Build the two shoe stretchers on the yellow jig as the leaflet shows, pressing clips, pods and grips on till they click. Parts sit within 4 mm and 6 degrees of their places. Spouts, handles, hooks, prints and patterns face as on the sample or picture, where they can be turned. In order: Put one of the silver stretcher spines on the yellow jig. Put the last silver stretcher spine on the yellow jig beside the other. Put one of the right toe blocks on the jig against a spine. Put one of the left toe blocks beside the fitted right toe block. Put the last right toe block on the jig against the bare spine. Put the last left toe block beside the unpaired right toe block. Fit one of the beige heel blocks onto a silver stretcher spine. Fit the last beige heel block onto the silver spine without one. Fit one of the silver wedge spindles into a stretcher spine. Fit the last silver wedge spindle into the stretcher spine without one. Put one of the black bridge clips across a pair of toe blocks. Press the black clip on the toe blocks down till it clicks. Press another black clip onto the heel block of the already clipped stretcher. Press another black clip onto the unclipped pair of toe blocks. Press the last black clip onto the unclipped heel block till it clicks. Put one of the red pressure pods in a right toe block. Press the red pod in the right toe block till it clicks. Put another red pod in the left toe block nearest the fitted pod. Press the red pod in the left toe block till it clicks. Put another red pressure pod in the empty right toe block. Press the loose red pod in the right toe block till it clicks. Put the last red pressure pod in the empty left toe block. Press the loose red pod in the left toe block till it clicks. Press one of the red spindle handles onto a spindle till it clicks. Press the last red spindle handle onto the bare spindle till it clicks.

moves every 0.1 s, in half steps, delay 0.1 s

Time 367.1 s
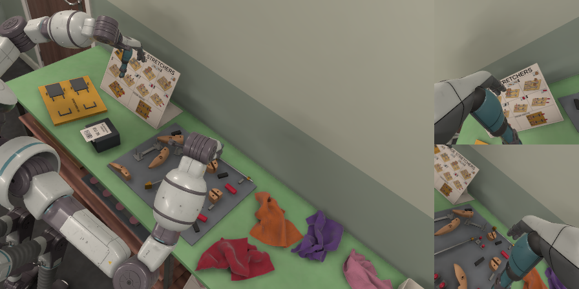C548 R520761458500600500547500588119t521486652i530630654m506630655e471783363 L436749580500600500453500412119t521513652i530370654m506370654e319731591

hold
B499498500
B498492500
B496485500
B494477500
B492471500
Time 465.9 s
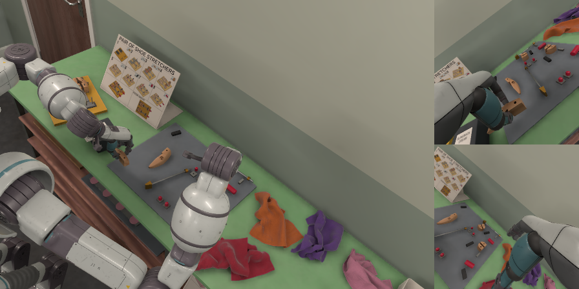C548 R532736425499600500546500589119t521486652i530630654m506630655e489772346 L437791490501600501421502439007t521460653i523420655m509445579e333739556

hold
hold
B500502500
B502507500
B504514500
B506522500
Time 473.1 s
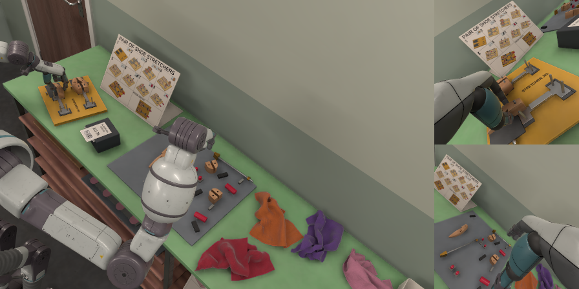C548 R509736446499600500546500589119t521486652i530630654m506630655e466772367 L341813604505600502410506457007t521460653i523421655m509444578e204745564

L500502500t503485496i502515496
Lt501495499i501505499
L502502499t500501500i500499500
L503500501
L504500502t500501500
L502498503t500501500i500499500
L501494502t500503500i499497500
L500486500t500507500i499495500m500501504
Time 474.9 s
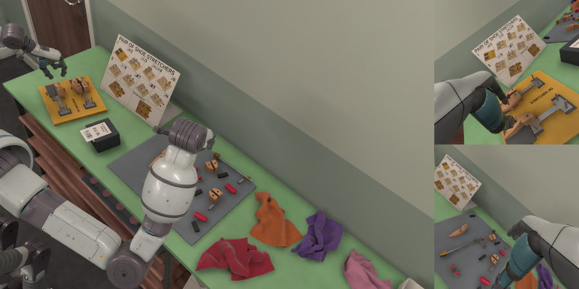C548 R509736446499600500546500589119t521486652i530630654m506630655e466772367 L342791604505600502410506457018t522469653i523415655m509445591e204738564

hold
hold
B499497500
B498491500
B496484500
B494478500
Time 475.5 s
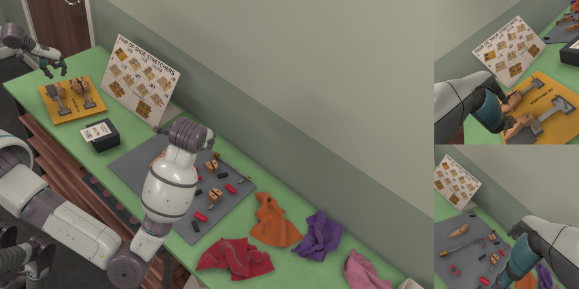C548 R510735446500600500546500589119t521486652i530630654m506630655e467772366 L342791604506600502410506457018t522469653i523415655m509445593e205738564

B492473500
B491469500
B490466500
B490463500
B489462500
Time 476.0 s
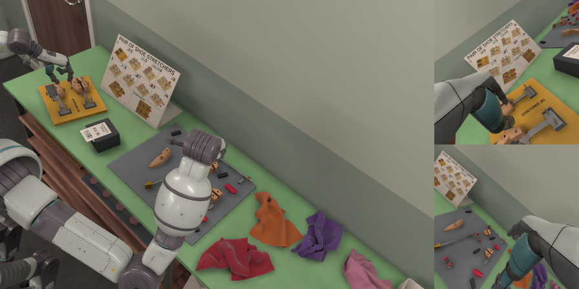C548 R521735435500600500546500589119t521486652i530630654m506630655e478772356 L353791594505600502410506457018t522469653i523415655m509445593e215738554

B489462500
B490464500
B491466500
B492470500
B493475500
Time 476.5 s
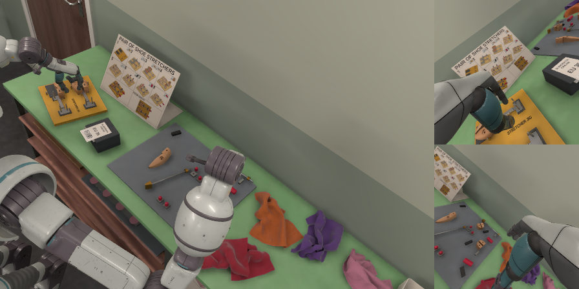C548 R534736423499600500546500589119t521486652i530630654m506630655e492772343 L366791581505600502410506457018t522469653i523415655m509445593e229738541

B494480500
B496486500
B498493500
hold
hold
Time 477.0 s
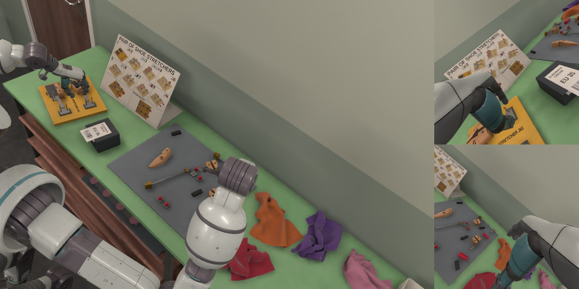C548 R543736415499600500546500589119t521486652i530630654m506630655e499772336 L375790573505600502410506457018t522469653i523415655m509445593e237738534

hold
hold
hold
L509494495t500502500i500498500
L515488491500498500500t500505500i499496500
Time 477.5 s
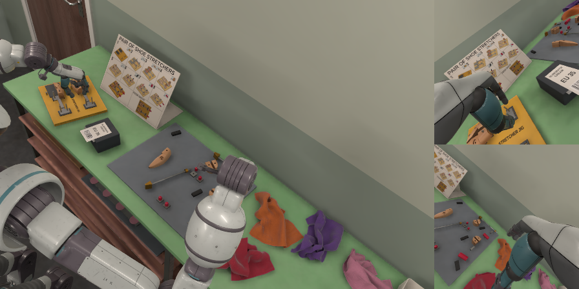C548 R542736416499600500546500589119t521486652i530630654m506630655e499772337 L374791574505600502410506457018t521469653i523415655m509445593e236738534

L528490484500488500500
L540496477500478500500t500503500
L554502470500468500500i500499500
L563504465499464503500
L568506462499460503500e580500541
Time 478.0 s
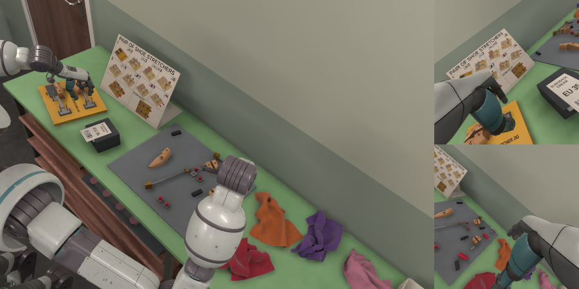C548 R542735416500600500546500589119t521486652i530630654m506630655e499772336 L382789569505600503417506445025t521473653i522411655m509445593e243738538

L569506459499460503500
L567506460501460502500
L567506460501460502500
L567508460500460500500
L567508460498460501500
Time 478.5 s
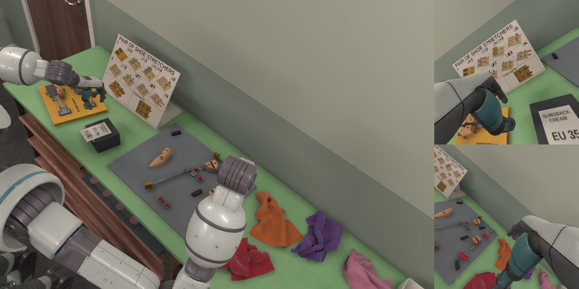C548 R542736416500600500546500589119t521486652i530630654m506630655e499772336 L399791560503600503441504420025t521473653i522411655m509445593e265739548

L567510460499460503500
L567508460499460503500e625498519
L566508459499460503500
L566506459499460503500
L566510459498460501500e629498498
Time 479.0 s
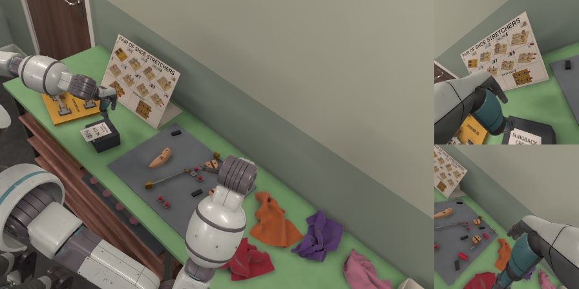C548 R542736416500600500546500589119t521486652i530630654m506630655e499772336 L414793551501600502469503405025t521473653i522411655m509445593e295740553

L567510460498460501500e626474493
L567508460498460501500e625450487
L566506459499460503500e623440480
L566506459498460501500e621438473
L566508459500460500500e617440466
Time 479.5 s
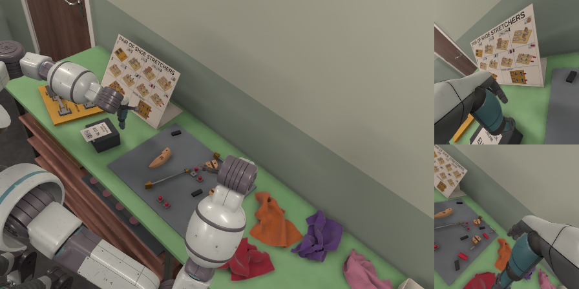C548 R542736416500600500546500589119t521486652i530630654m506630655e499772336 L432795539500600501508501400025t521473653i522411655m509445593e326733551

L565506461500460500500e613440459
L565508461498460501500e613450452
L567508460497460499500e606450447
L566508459499460498500e602470444
L566508459499460498500e593516449
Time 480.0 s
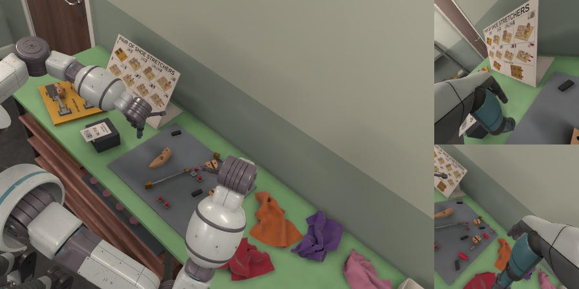C548 R542736416500600500546500589119t521486652i530630654m506630655e499772336 L449797529499600500543500410025t521473653i522411655m509445593e355720540

L564510460497460499500e582546454
L565514461497462499500e580546450
L565514461500462500500e580538443
L563518458500460500500e582538438
L563514461501460497500e573518436
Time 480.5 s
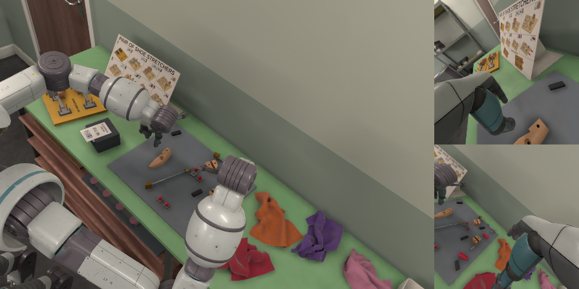C548 R542736416499600500546500589119t521486652i530630654m506630655e499772337 L465800519500600498571499430025t521473653i522411655m509445593e377727527

L554520466501466497500e562514440
L541524476499474498500e548514451
L522528487500484500500e527520470
L510528497
L502520499
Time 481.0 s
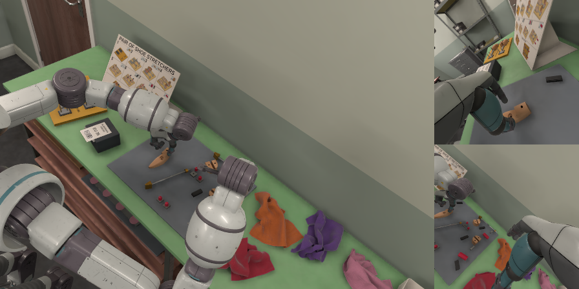C548 R542736415499600500546500589119t521486652i530630654m506630655e499772336 L478805511501600499587498452025t521473653i522411655m509445593e392732513

hold
hold
hold
hold
L500510500
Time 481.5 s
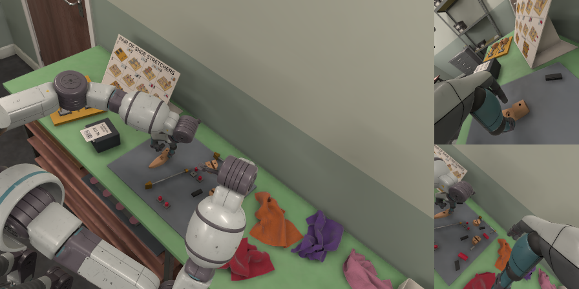C548 R542736416499600500546500589119t521486652i530630654m506630655e499772337 L478808511501600499588498452025t521473653i522411655m509445593e392733512

L500520500499498498500
L500528500
L501530502
L500528500
L500524500t500497500i500502500e502526499
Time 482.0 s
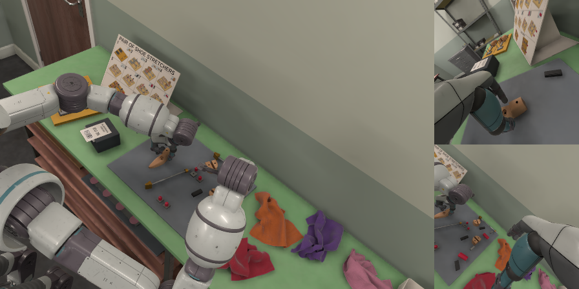C548 R542736416499600500546500589119t521486652i530630654m506630655e499772337 L478813511502600498588497453025t521473653i522411655m509445593e392736512

L500518500t500495499i500505499e500524500
L500512500t500498500i500502500
L500504500
hold
Lt500499500i500502500
Lt500495500i501505500
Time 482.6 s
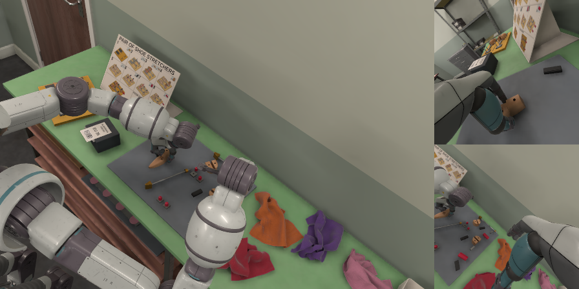C548 R542736416499600500546500589119t521486652i530630654m506630655e499772337 L478816511502600499588497452021t521471653i522413655m509445593e392740512

Li501506500
Lt500495500i501505500
Lt500496500i500505500
Lt500496500i500505500
Lt500496500i500505500
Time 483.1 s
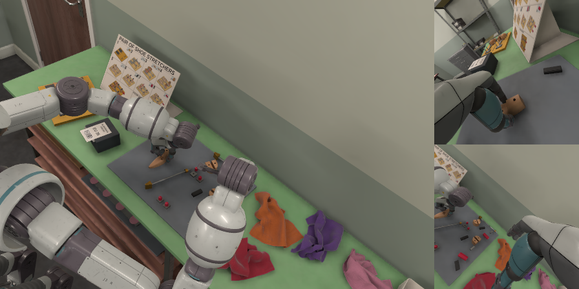C548 R542736416499600500546500589119t521486652i530630654m506630655e499772337 L478816511502600499588497452012t521465653i523420655m509445593e392740512

Lt500497499i500504499
Lt501490497i502511497m500500497
Lt502482495i503518494m500501496
Lt502479494i504520493
L500496500t502479494i504521493m500500496
L500490500i503520493m500500496
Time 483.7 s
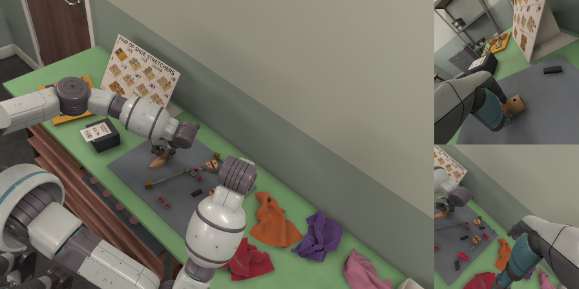C548 R542736416499600500546500589119t521486652i530630654m506630655e499772337 L478816511502600499588497452008t522463653i524423655m509446589e392740512

L500480500m500500496
L500470500m500500496
L500462500
L500456500m500500496
L500440500e500450500
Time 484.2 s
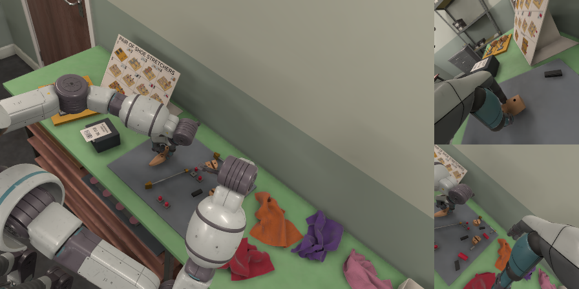C548 R542736416499600500546500589119t521486652i530630654m506630655e499772337 L478811511502600499588497452008t522463653i524423655m509446583e392737513

L500428500m500500497e501432497
L501424502e501428495
L500436500m500499498e501446495
L500452500e500460496
L500470500e500470496
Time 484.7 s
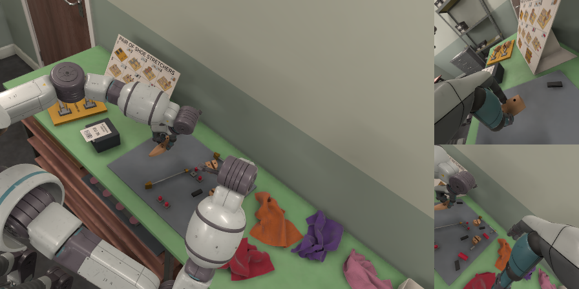C548 R542736415499600500546500589119t521486652i530630654m506630655e499772337 L478795511502600499588497452008t522463653i524423655m509445580e391723512

L500486500e501486497
L500496500
hold
hold
hold
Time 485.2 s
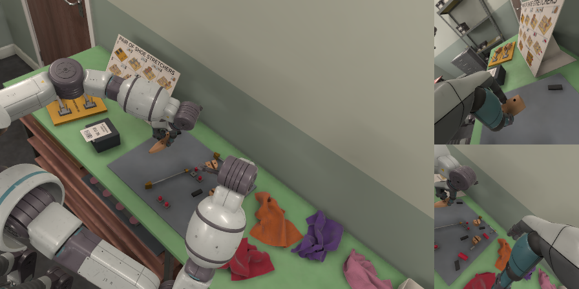C548 R542736416499600500546500589119t521486652i530630654m506630655e499772337 L478791511502600499588497452008t522463653i524423655m509445579e391719512

hold
L498500501
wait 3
B500501500
B499504500
B498510500
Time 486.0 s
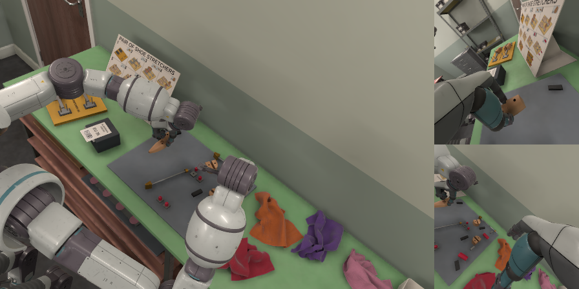C548 R542736416499600500546500589119t521486652i530630654m506630655e499772337 L478791511502600499588497452008t522463653i524423655m509445579e391719512

B496517500
B495524500
B493530500
B492534500
B492536499
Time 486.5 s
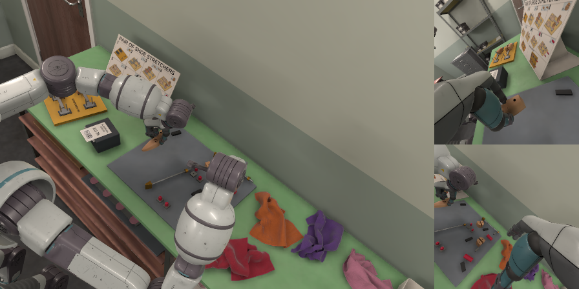C548 R533736418499600500546500589119t521486652i530630654m506630655e490772339 L469791514502600499588498452008t522463653i524423655m509445579e382719514

B492536499
B492534499
B493531500
B494527500
B495521500
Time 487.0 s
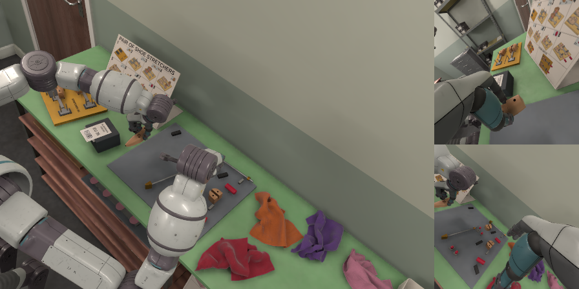C548 R515735422500600500546500589119t521486652i530630654m506630655e472772343 L451790518502600499588497452008t522463653i524423655m509445579e365719519

B497514500
B499507500
hold
hold
hold
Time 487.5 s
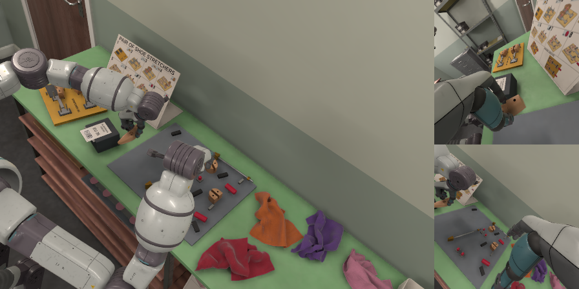C548 R509735424500600500547500589119t521486652i530630654m506630655e466772345 L445790520502600499588497452008t522463653i524423655m509445579e358719521

hold
hold
hold
hold
hold
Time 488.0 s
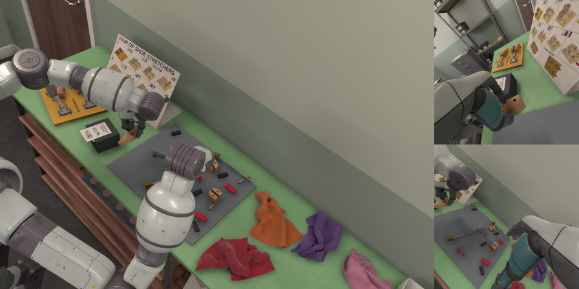C548 R509736424499600500546500589119t521486652i530630654m506630655e466772345 L445791520502600499588497452008t522463653i524423655m509445579e358719521

L498488501
L491478505500502500500
Re500500500 L475474517500512500500e472470524
L457484530500522500500e454464541
L440490545500530500500t503478493m500499500e431468560
Re500500500 L428496552497534499500e413500577
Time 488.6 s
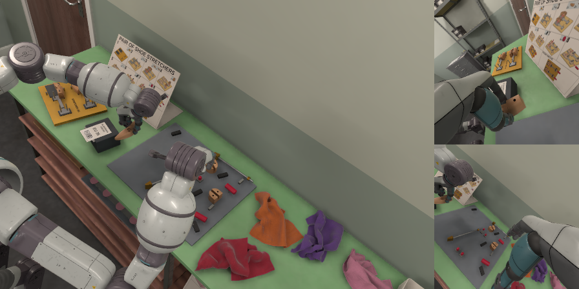C548 R509736424499600500546500589119t521486652i530630654m506630655e466772345 L441787523502600499584498446008t522463653i524423655m509445579e353714525

L421498556498538501500e403508580
L422498558500538500500e403472564
L421504556500540500500e406422542
L422502553500540500500e405414533
L420500554498538501500e400440536
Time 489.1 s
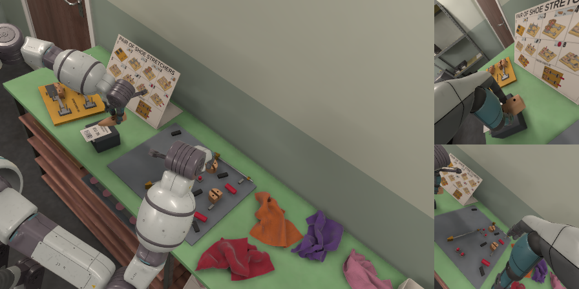C548 R509736424499600500546500589119t521486652i530630654m506630655e466772345 L422787537502600498562497421008t522462653i524423655m509444579e330707542

L421502556498538501500
L421504559498540501500
L421506556500540500500
L421504556500538500500
L422504553499538498500e375508532
